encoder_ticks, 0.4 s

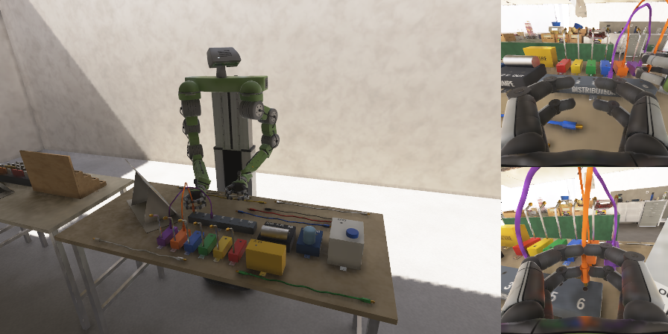R joints -35 -32 46 64 59 27 22, 552 18 101, 97 23 -4, 23 -97 -4, 0, tips 19 -7 128, 18 5 130, -18 12 129, -18 -11 129. L joints -21 -67 44 90 48 36 29, 402 189 99, 99 8 -8, 8 -100 -2, 25, tips 18 21 131, 18 -21 131, -18 -21 131, -18 21 131. Torso joints 723. Base. Camera 1669 705 827, -88 -29 -38, -30 95 -3
1654,1682,2573,2772,2718,2356,2300,0,19,-7,128,18,5,130,-18,12,129,-18,-11,129,1803,1287,2545,3070,2593,2461,2376,25,18,21,131,18,-21,131,-18,-21,131,-18,21,131,723,0,0,2048

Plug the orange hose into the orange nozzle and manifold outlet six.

1652,1708,2541,2764,2690,2365,2327,0,18,7,117,18,-21,107,-18,-14,111,-18,16,109,1803,1287,2545,3069,2593,2461,2376,25,18,21,131,18,-21,131,-18,-21,131,-18,21,131,723,0,0,2048
